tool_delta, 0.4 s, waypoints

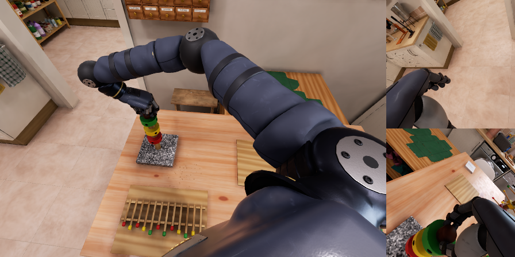R -177 480 432, 1 100 0, 99 0 15, 23, tips 15 27 124, 25 65 125, 6 65 126, -10 42 56, -22 41 51. L -571 263 67, 0 100 0, 58 0 -81, 96, tips 15 12 123, 21 -106 124, 4 -106 125, -13 -107 122, -28 -104 102. Base. Head -35 53. Camera 769, 0 80 60, 100 0 0

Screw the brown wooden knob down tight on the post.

R501501499500500499501t500499500i500501500m500501500r500501500l500500500 L500501500 B500500500 E501500
